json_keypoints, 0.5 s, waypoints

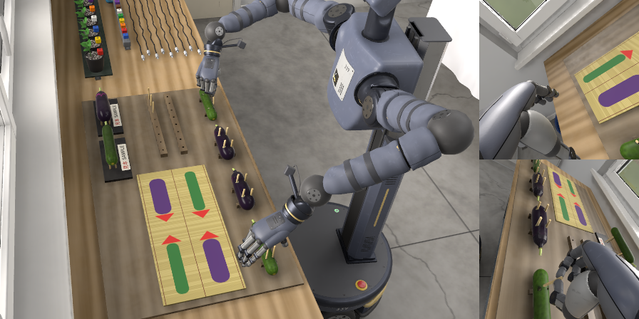R 485 -269 868, -3 5 -100, 33 94 4, 0, tips 18 36 106, 19 53 108, 7 44 70, -10 41 62, -21 40 56. L 430 511 973, 0 0 -100, -97 -22 0, 96, tips 15 12 123, 21 -106 124, 4 -106 125, -13 -107 122, -28 -104 102. Base. Camera 653 1295 2042, -13 -71 -69, -99 12 6
{"right": {"points": [489.3, -275.6, 987.9, 482.0, -278.7, 867.7, 488.5, -259.8, 868.5], "thumb": [17.8, 36.1, 106.2], "index": [19.4, 52.8, 107.7], "middle": [6.8, 43.9, 69.5], "ring": [-10.0, 40.7, 62.0], "little": [-21.0, 39.5, 56.2]}, "left": {"points": [429.6, 510.2, 1092.9, 373.1, 497.6, 972.8, 486.2, 523.5, 973.0], "thumb": [15.0, 12.0, 123.1], "index": [21.1, -105.7, 124.2], "middle": [4.0, -106.2, 125.3], "ring": [-12.5, -106.9, 121.5], "little": [-28.2, -104.4, 102.2]}, "base": [0.0, 0.0, 0.000]}

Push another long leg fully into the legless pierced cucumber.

{"right": {"points": [486.8, -274.0, 979.1, 481.7, -279.1, 858.9, 488.2, -260.2, 859.5], "thumb": [18.2, 37.6, 105.3], "index": [19.8, 50.6, 106.3], "middle": [6.8, 43.9, 69.8], "ring": [-10.5, 41.2, 62.5], "little": [-20.6, 39.5, 56.2]}, "left": {"points": [429.6, 510.1, 1092.9, 373.1, 497.4, 972.9, 486.2, 523.4, 973.0]}}
